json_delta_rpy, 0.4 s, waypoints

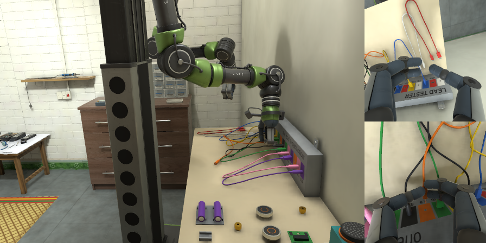R 405 -67 856, -9 21 -97, -13 97 22, 0, tips 0 -9 125, 12 7 129, -12 8 130. L 266 225 962, 0 0 -100, 23 97 0, 13, tips 0 15 129, 12 -14 131, -12 -15 131. Base. Camera 321 -1067 1225, -21 94 -27, 98 20 -5

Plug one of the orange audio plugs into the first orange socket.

{"right": {"position": {"x": 9.2, "y": -0.7, "z": 0.7}, "rotation": {"roll": 0.1, "pitch": 0.3, "yaw": 0.3}, "thumb": {"thumb_x": 0.0, "thumb_y": 17.2, "thumb_z": -12.1}, "index": {"index_x": 0.0, "index_y": -15.7, "index_z": -10.6}, "middle": {"middle_x": 0.0, "middle_y": -17.6, "middle_z": -11.7}}, "left": {"position": {"x": -0.3, "y": -0.2, "z": -0.2}, "thumb": {"thumb_x": 0.0, "thumb_y": -0.2, "thumb_z": -0.1}, "index": {"index_x": 0.0, "index_y": -0.5, "index_z": -0.3}, "middle": {"middle_x": 0.0, "middle_y": -0.5, "middle_z": 0.3}}}
